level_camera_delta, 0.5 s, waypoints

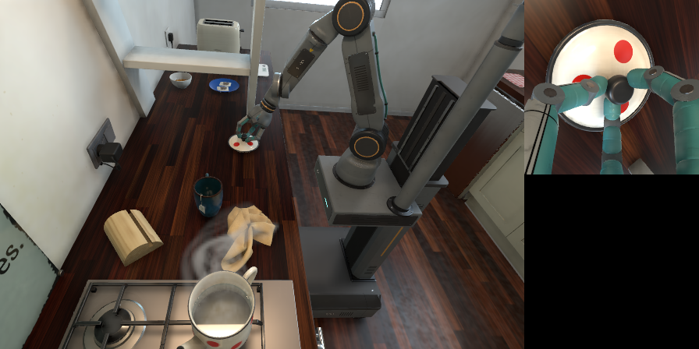R -8 656 905, -46 88 -7, -56 -23 79, 19, tips 0 -12 145, 22 12 146, -12 8 146. Camera 1604, 6 69 72, 100 -9 0

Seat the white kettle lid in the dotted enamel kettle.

R499459485500498500484t500518490i472486484m524486482
